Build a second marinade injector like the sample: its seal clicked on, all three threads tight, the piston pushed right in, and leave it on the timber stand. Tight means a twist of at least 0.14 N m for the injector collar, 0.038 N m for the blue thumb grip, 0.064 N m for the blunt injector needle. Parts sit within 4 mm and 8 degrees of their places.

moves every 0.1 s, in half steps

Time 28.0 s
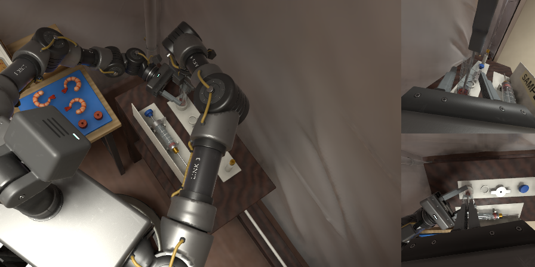C569 R515776394500600500571500429005e531683339 L517790393584510446446500416052e413739400

R500508500500500500511
hold
hold
R500494500500500500540
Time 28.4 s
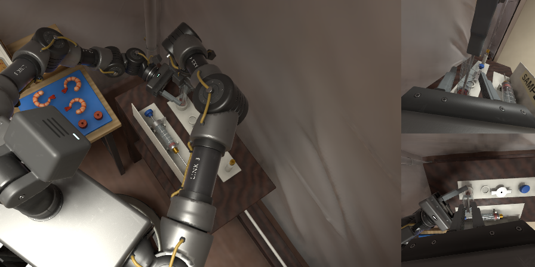C569 R515777395500600500571500429016e531684339 L517790393584510446446500416052e413739400

R500472500
R501448498500498500500
R506446490500486500500
R515460479500470500500
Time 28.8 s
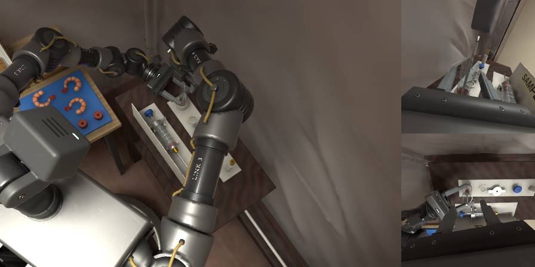C569 R515767393500600500576500435056e532677337 L517790393584510446446500416052e413739400

R525482466500452500500
R533496457499438502500e548462475
R536504452499432502500
R534508450500430500500
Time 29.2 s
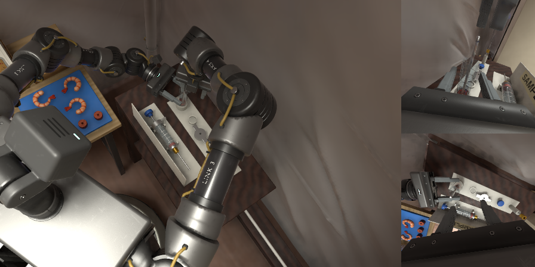C569 R522767384500600500597500474056e542670332 L517790393584510446446500416052e413739400

R531518451500430500500
R529530452500432500500
R526550453500432500500e542522483
R523570453499432502500e544550489
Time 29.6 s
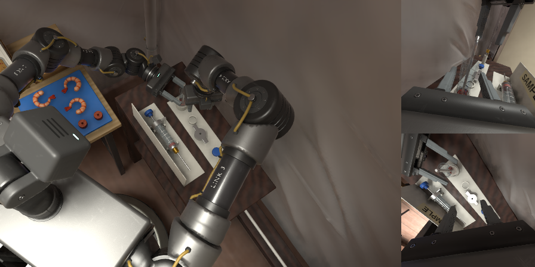C569 R528775374500600500597500525056e550669328 L517790393584510446446500416052e413739400

R523590453499432502500e543568491
R520600458500438500500e535576493
R514602469500454500500e520584498
R506592485500476500500e512584500
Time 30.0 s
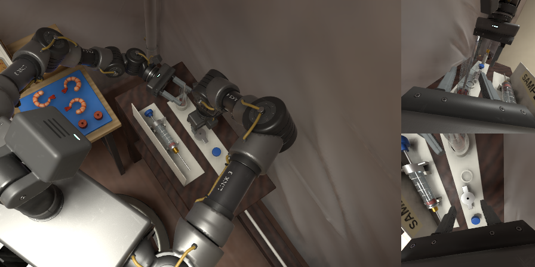C569 R532796366500600499580501560056e558685326 L517790393584510446446500416052e413739400

R501570494500490500500e508572498 Le498500499
R499544497e503548499
R501520498
hold
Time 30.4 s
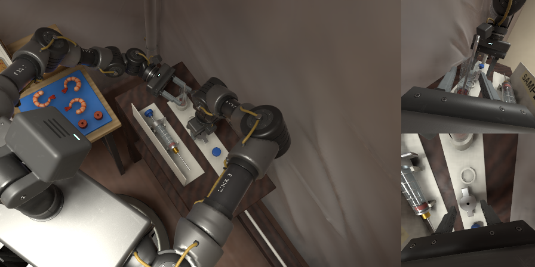C569 R532804366500600499579501562056e558696326 L517790393584510446446500416052e413739400

hold
hold
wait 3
R499516502501504498500
R499532502501506498500
